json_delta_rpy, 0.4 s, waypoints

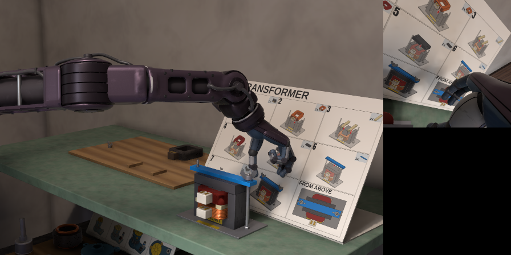R 608 -464 123, 0 0 -100, 96 -27 0, 40, tips 19 12 105, 20 65 105, 5 65 105, -9 33 56, -18 33 50. Base. Camera -73 -1320 454, 49 84 -22, 87 -50 1

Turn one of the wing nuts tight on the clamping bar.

{"arm": {"position": {"x": -26.8, "y": -6.7, "z": -0.8}, "rotation": {"roll": 0.3, "pitch": 0.0, "yaw": 0.0}, "grip": 0.43, "thumb": {"thumb_x": -8.2, "thumb_y": 5.7, "thumb_z": -0.9}, "index": {"index_x": -0.1, "index_y": 0.4, "index_z": 0.0}, "middle": {"middle_x": 0.0, "middle_y": 0.4, "middle_z": 0.2}, "ring": {"ring_x": 0.0, "ring_y": -0.1, "ring_z": -0.1}, "little": {"little_x": -0.6, "little_y": 0.1, "little_z": -0.8}}, "base": {"forward": 0.0, "left": -0.2, "turn_left": -0.1}}
